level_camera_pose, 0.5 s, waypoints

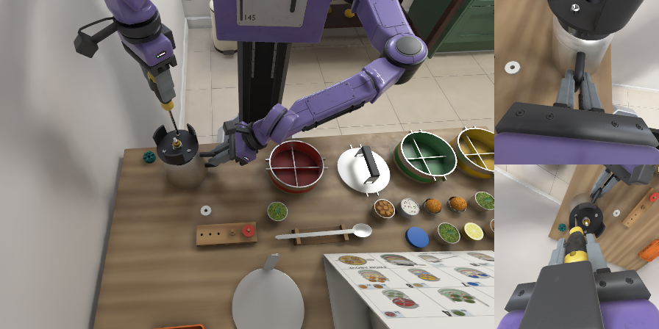R -170 389 401, -1 100 0, 68 0 -73, 33. L -81 613 373, -77 64 -4, -6 0 100, 14. Base. Camera 674, 1 87 50, 100 -1 0
R458597350499600500568500427033 L480653343423564496494500600014 B500500500

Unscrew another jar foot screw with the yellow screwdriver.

R457596350501600499583499445000 L480653343423564496494500600000
